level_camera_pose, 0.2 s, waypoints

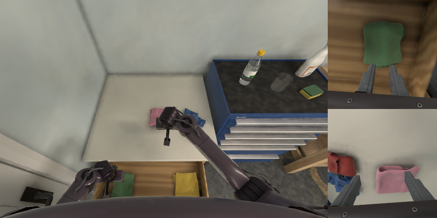R 23 690 375, 1 95 31, -100 1 1, 78. L -242 860 164, 0 100 4, -100 0 1, 24. Base. Head 0 54. Camera 1636, 0 81 58, 100 0 0
R506673344501595531400501501078 L440715291500600504400500501024 B500500500 E500500

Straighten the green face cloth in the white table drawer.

R503670353500595532400500501078 L440721291500600504400500500021
